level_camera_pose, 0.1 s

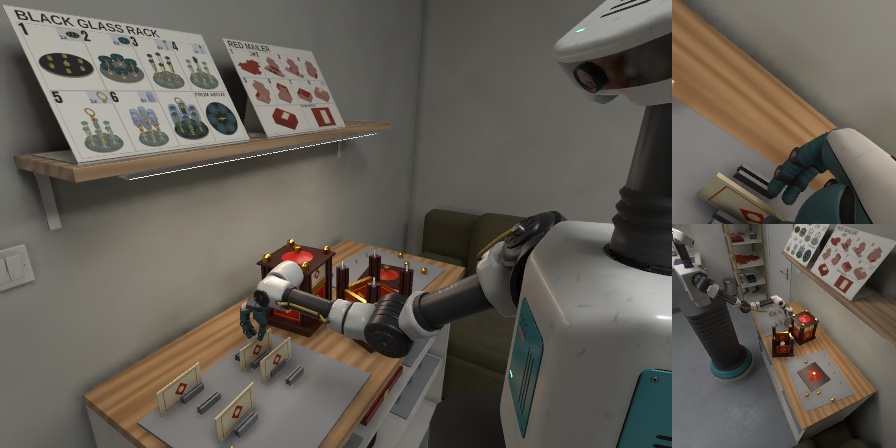R -219 630 883, 0 100 0, -84 0 54, 16, tips 15 31 125, 24 62 125, 6 63 126, -10 40 66, -22 39 60. Base. Camera 724, 0 33 94, 100 0 0
R445658471500600500416500554016t500500500i500500500m500500500r500500500l500500500 B500500500

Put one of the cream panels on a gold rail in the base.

R445662471500600500416500554015
